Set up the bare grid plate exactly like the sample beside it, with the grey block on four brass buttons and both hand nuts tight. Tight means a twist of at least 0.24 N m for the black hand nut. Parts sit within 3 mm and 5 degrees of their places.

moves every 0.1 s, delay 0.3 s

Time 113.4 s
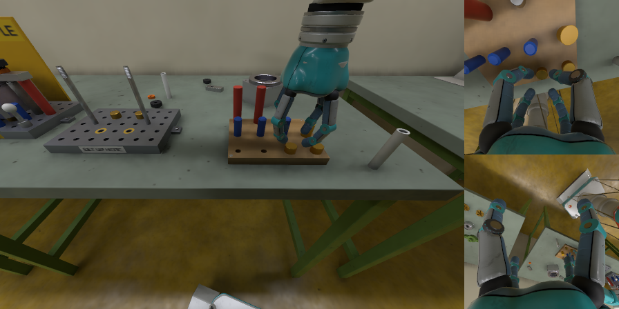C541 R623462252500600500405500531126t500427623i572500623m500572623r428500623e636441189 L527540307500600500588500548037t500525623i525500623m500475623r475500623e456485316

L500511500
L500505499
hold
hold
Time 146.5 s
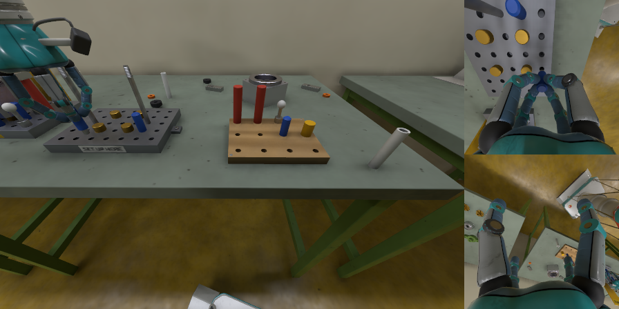C541 R623461252500600500405500531126t500427623i572500623m500572623r428500623e636441189 L426536315500600499570499428012t500513622i512500623m500489623r488500623e365461283

hold
L500499500
L501501500
L502503499t500490495i483501490r516501491e502500503
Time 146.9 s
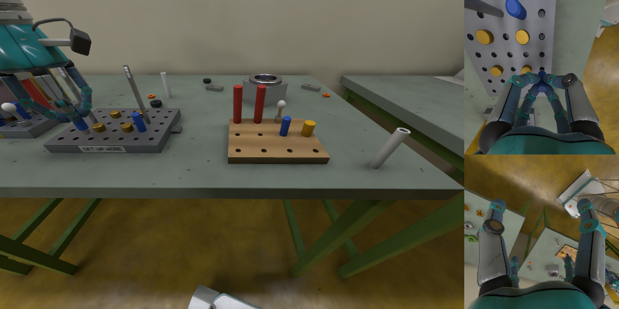C541 R623461252500600500405500531126t500427623i572500623m500572623r428500623e636441189 L426536315500600500570500428012t500513622i512500623m500489623r488500623e365461283

L502503499i483501490r516501491
L500502500i483501490r516501491
L499501499i483501490r516501491
L499500499i483502490r516502491
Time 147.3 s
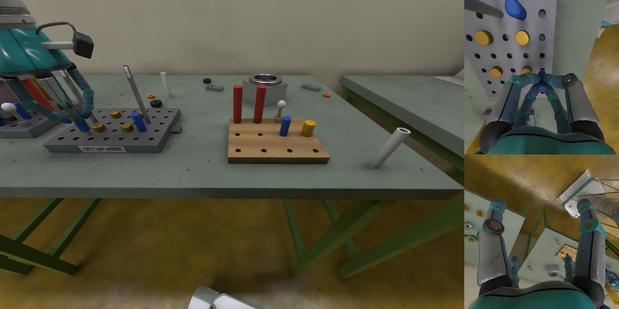C541 R623461252500600500405500531126t500427623i572500623m500572623r428500623e637441189 L427537315500600500570500428012t500513622i512500623m500489623r488500623e366461284

L499500500i483502490r516502491
Li483502490r516502491
L500500500i483502490r516502491
L500500499i483502490r516502491
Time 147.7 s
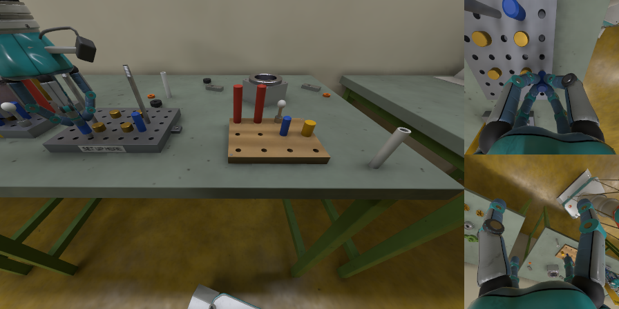C541 R623461252500600500405500531126t500427623i572500623m500572623r428500623e637441189 L427538315500600500570500428012t500513622i512500623m500489623r488500623e366461284

L500500499i483502490r516502491
L500500499i483502490r516502491
Li484502490r516502491
Li484502490r516502491
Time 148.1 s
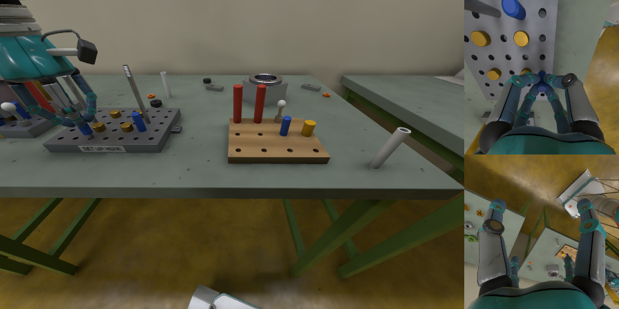C541 R623461252500600500405500531126t500427623i572500623m500572623r428500623e636441189 L427539316500600500570500428012t500513622i512500623m500489623r488500623e366462284

Li484502490r516502491
Li483502491r516502492
Li483502491r516502491
L500494500i483502491r516502491
L500489499i483502490r515502491
L500490499i483502490r515502491
Li483502490r515502491
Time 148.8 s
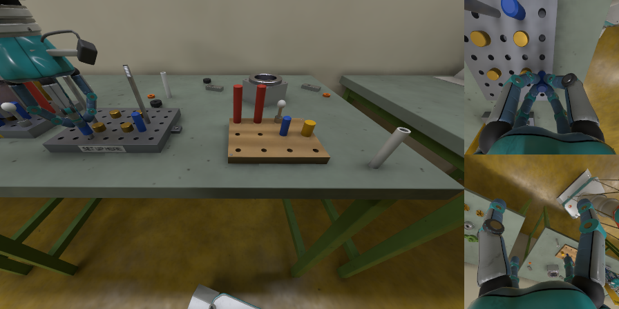C541 R623461252500600500405500531126t500427623i572500623m500572623r428500623e636441189 L427538315500600500570500428012t500513622i513500623m500489623r488500623e366462284

L500497500i483502490r515502491
Li483503491r515503492
Li483503491r515503492
Li483503491r515503492
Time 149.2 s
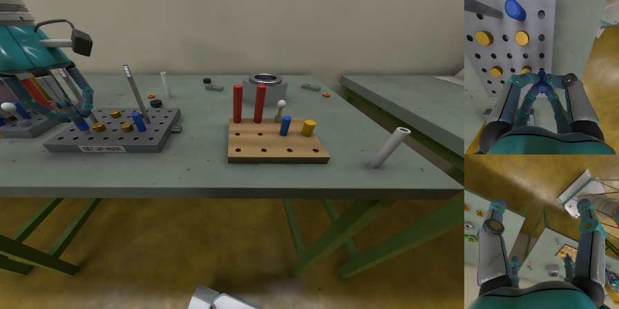C541 R623461252500600500405500531126t500427623i572500623m500572623r428500623e636441189 L427536315500600500570500428012t500513622i513500623m500489623r488500623e366460283

Lt500489494i483503490r515503491
L500501500i483503490r515503491
L500504500i483503490r515503491
L499504500i483503490r515503491
L499502499i483503490r515503492
Li483503490r515503492
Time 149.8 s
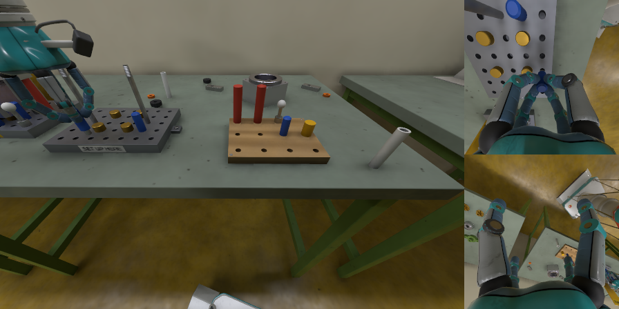C541 R623461252500600500405500531126t500427623i572500623m500572623r428500623e636441189 L427537316500600500570500428012t500513622i513500623m500489623r488500623e366461284

L499500499i483503490m500514492r515503492
L499500500i483503490r515503492
L499500500i483503490r515503491
L500500500i483503490r515503491
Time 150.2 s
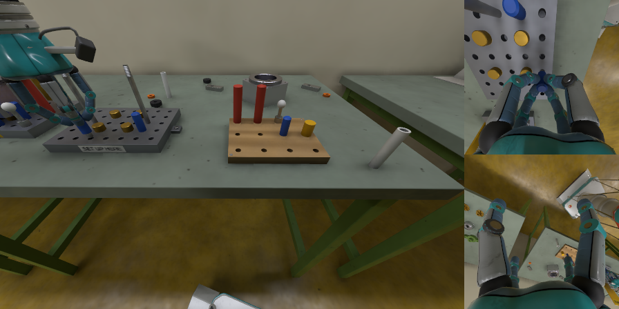C541 R623461252500600500405500531126t500427623i572500623m500572623r428500623e636441189 L427538315500600500570500428012t500513622i512500623m500489623r488500623e366461284

Li483503490r515503491
L500500499i483503490r515503492
L500500499i483503490r515503492
Li483503490r515503492
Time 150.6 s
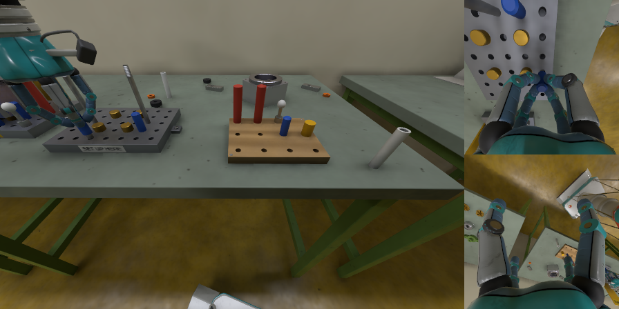C541 R623461252500600500405500531126t500427623i572500623m500572623r428500623e636441189 L426539316500600500570500428012t500513622i512500623m500489623r488500623e366462284

L500499500i483503490r515503492
Li483503490r515503492
Li483503490r515503492
Li483503490r515503492
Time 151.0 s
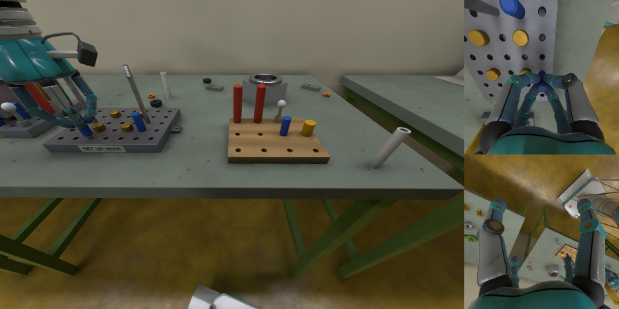C541 R623461252500600500405500531126t500427623i572500623m500572623r428500623e636441189 L426539316500600500570500428012t500513622i512500623m500489623r488500623e366462284

L500502500i483503490r515503492
L500506499i483503490r515503492
L500505499i483503490r515503492
Li483503490r515503492
Li483503490r515503492
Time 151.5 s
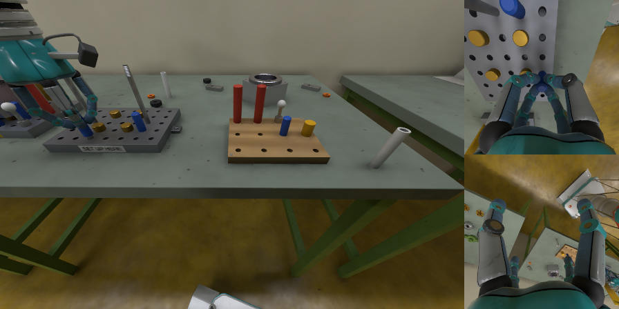C541 R623461252500600500405500531126t500427623i572500623m500572623r428500623e636441189 L426540316500600500570500428012t500513622i512500623m500489623r488500623e366462284

Li483503490r515503492
Lt500488494i483503491r515503492
Li483503490r515503492
L500498500t500494497i491502495m500507496r508502496
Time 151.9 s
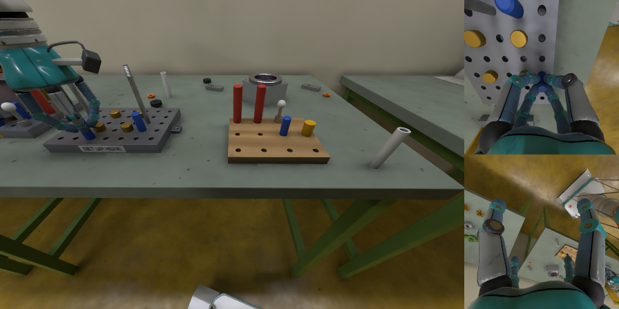C541 R623461252500600500405500531126t500427623i572500623m500572623r428500623e636441189 L426542316500600500570500428012t500513622i512500623m500489623r488500623e366463285

Lt500501500i499500500m500501500r501500500
L500497500t500502500i501500500m500499500r499500500
Lt500503500i503500500m500497500r497500500
L500496500t500503499i503500499m500496499r496500499
L500495500t500508500i509500500m500490500r491500500
L500485499t500507500i509500500r491500500
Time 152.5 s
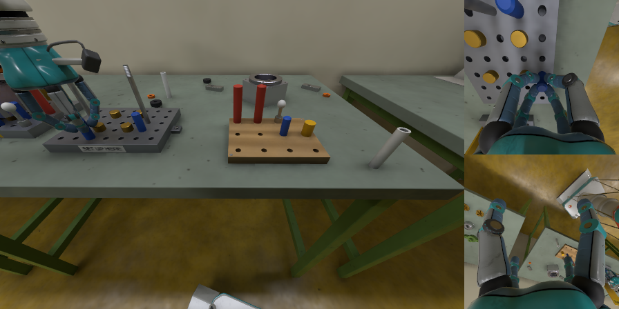C541 R623461252500600500405500531126t500427623i572500623m500572623r428500623e636441189 L426541316500600500570500428015t500515623i514500624m500487623r487500623e366463285

L500467499i507500500
L503454500m500496500
L508450500
L520460500499501500500
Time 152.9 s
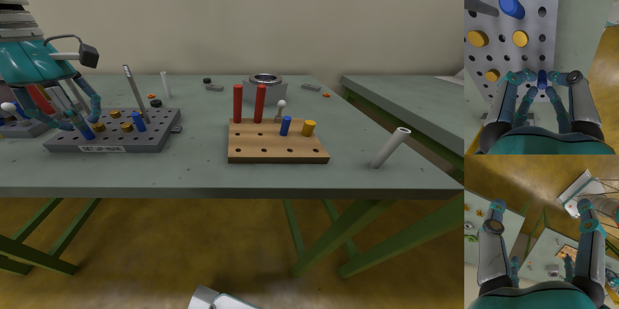C541 R623461252500600500405500531126t500427623i572500623m500572623r428500623e636441189 L426538316500600500570500428028t500522623i520500623m500480623r480500623e366462284

L537478501499503500500
L549493503500504500500e529521544
L552501503500504500500e536521545
L553504502500504500500e542521543
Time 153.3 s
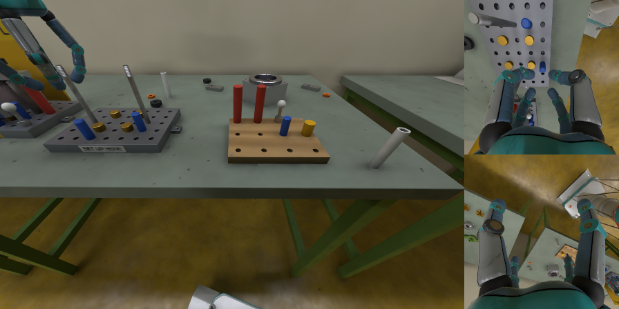C541 R623461252500600500405500531126t500427623i572500623m500572623r428500623e637441189 L431520316500600500569500428034t500523623i523500623m500477623r476500623e367456284

L553505501500504500500e547520539
L552505501500504500500e549516533
L552505502500504499500
L552505502500504499500
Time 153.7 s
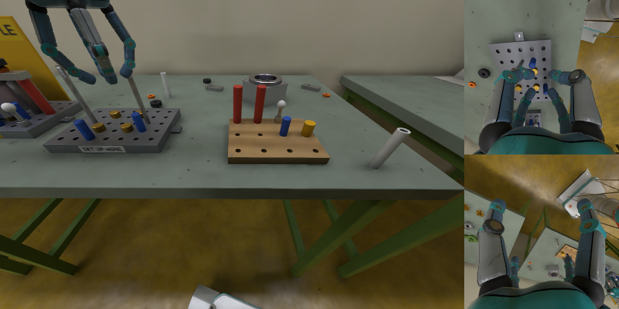C541 R623461252500600500405500531126t500427623i572500623m500572623r428500623e636441189 L453520317500600500565500424034t500524623i524500623m500476623r476500623e382466303

L552506501500504500500
L553505501501504500500
L552505501501504499500
L551504501500504499500
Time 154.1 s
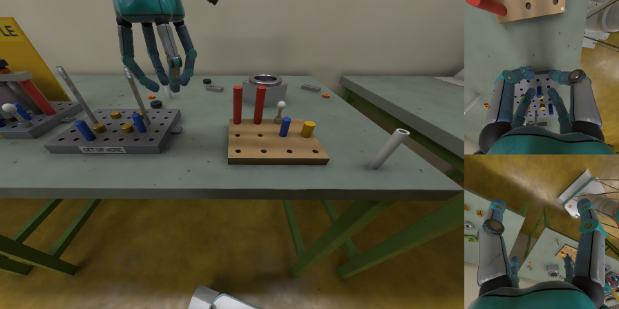C541 R623462252500600500405500531126t500427623i572500623m500572623r428500623e636441189 L473523318500600500560500420034t500524623i524500623m500476623r476500623e404473316

L551504501500504500500
L552505502500504500500
L552505502500504499500
L546511501501504499500
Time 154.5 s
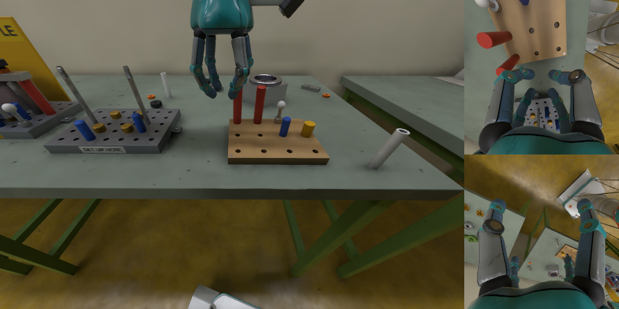C541 R623461252500600500405500531126t500427623i572500623m500572623r428500623e636441189 L499526319500600500555500416034t500524623i524500623m500476623r476500623e427476321

L535522500501503499500
L522528500
L509528500
L501520500
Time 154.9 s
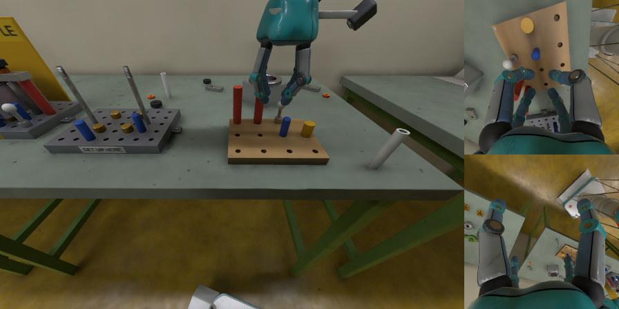C541 R623462252500600500405500531126t500427623i572500623m500572623r428500623e636441189 L522530321500600499550500413034t500524623i524500623m500476623r476500623e450478319

L499510499
hold
L500499499
hold
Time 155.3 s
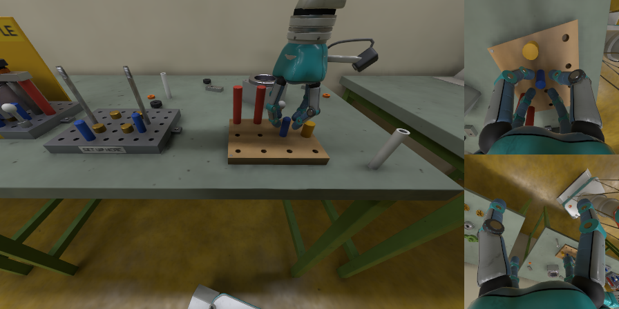C541 R623462252500600500405500531126t500427623i572500623m500572623r428500623e636441189 L527542321500600500549500413034t500524623i524500623m500476623r476500623e456484316

hold
L500498500t500496500i495500500m500505500r505500500
L501498501
hold
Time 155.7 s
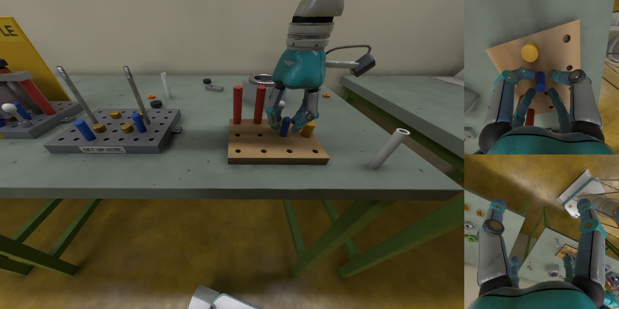C541 R623462252500600500405500531126t500427623i572500623m500572623r428500623e636441189 L528543321501600500549500413034t500524623i524500623m500476623r476500623e456484316

Lt500496501i495500500m500505500r505500500
Lt500496501i495500500m500505500r505500500
Lt500496500i495500500m500505500r505500500
Lt500495500i495500500m500505500r505500500
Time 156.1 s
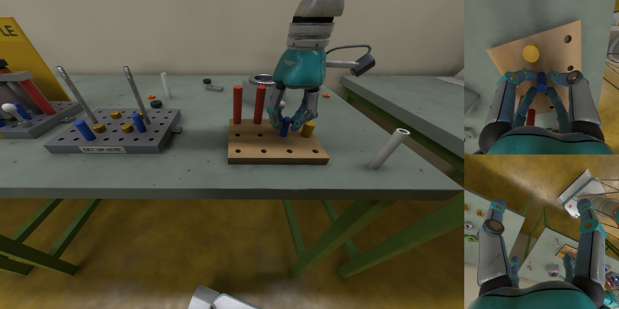C541 R623462252500600500405500531126t500427623i572500623m500572623r428500623e636441189 L528543321501600500549500413027t500520623i520500623m500480623r480500623e456484316

L499497499t500495500i495500500m500505500r505500500
L499491499t500495500i495500500m500505500r505500500
L499482499t500499499i498500499m500502499r502500499
L493469499500502500500t500495497i492500496m500508496r508500496
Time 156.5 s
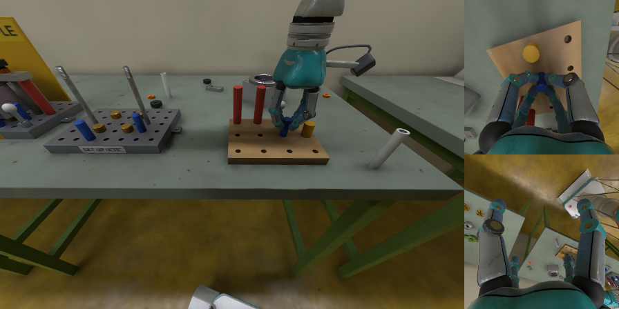C541 R623462252500600500405500531126t500427623i572500623m500572623r428500623e636441189 L528543321501600500549500413017t500516623i515500623m500485623r485500623e456484316

L484461498500503500500t500491495i486500492m500514492r514500492
L468470498500505500500t500488494i483500490m500517490r517500490
L454483497500508500500t500489494
L447490496500509500500
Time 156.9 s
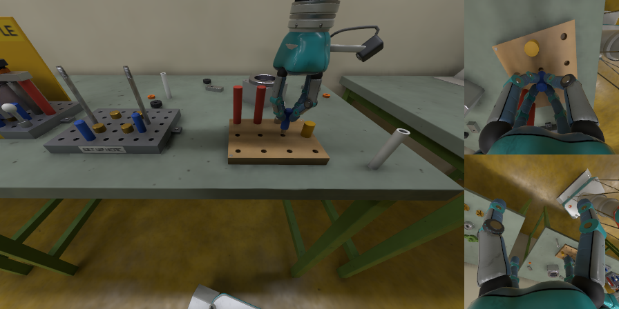C541 R623462252500600500405500531126t500427623i572500623m500572623r428500623e636441189 L527535321500600500547500412014t500514623i513500624m500487624r486500624e454480317

L446491496500509501500
L447492496500509501500
L448492496500509500500
L447492496499509500500
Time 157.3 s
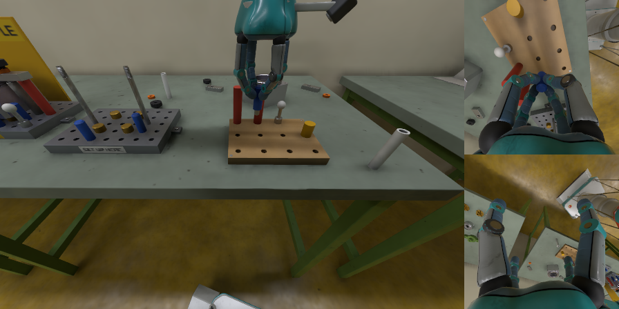C541 R623462252500600500405500531126t500427623i572500623m500572623r428500623e636441189 L509527320501600500538500408011t500512623i512500623m500488623r488500623e436476321

L447491496499509501500
L447491496500509501500
L447491496500509501500
L447491496500509500500
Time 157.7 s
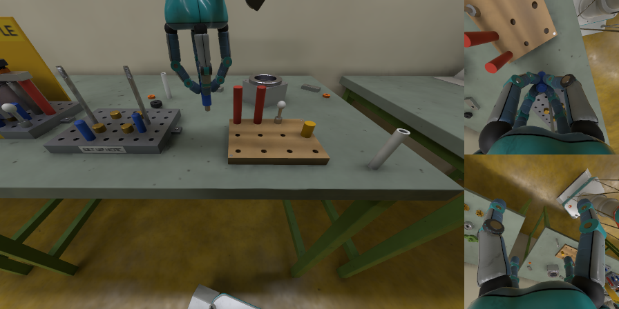C541 R623462252500600500405500531126t500427623i572500623m500572623r428500623e636441189 L485524318501600500525500403011t500512623i512500623m500488623r488500623e413473319

L448493497500509500500
L449500496500509501500
L454509497500509501500
L470526498
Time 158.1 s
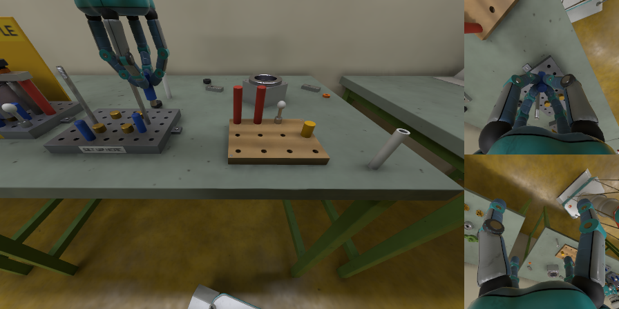C541 R623462252500600500405500531126t500427623i572500623m500572623r428500623e636441189 L462521316501600500511500401011t500512623i512500623m500488623r488500623e390468309

L487540499500502500500
L497533500
L500516500
L500504499
